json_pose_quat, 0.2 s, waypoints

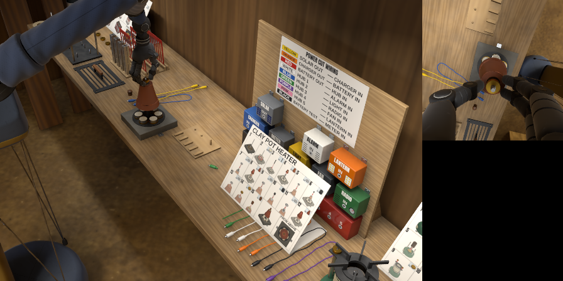R 731 -28 252, 0 0 -100, -98 -21 0, 34, tips 0 -29 176, 15 28 178, -15 27 178. Base. Camera -126 -1748 1439, 45 63 -63, 82 -57 1
{"arm": {"position": [0.731, -0.028, 0.252], "rotation": [0.001, 0.778, -0.628, 0.002], "gripper": 0.034, "thumb": [0.000, -0.029, 0.176], "index": [0.015, 0.028, 0.178], "middle": [-0.015, 0.027, 0.178]}, "base": [0.000, 0.000, 0.000]}

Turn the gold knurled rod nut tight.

{"arm": {"position": [0.730, -0.028, 0.251], "rotation": [0.000, 0.897, -0.441, 0.002], "thumb": [0.000, -0.028, 0.176]}}
